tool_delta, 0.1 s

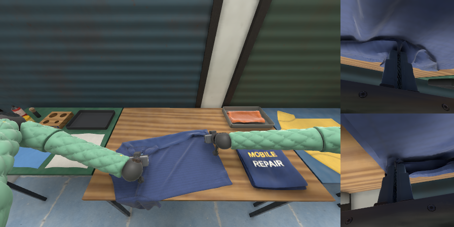R 258 680 526, -11 71 69, -99 0 -16, 2. L -178 675 376, -7 70 71, -100 0 -10, 3. Base. Head 0 41. Camera 1513, 0 66 75, 100 0 0

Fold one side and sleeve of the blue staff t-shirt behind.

R503500502500500500498 L505499504501500501497 B500500500 E500500
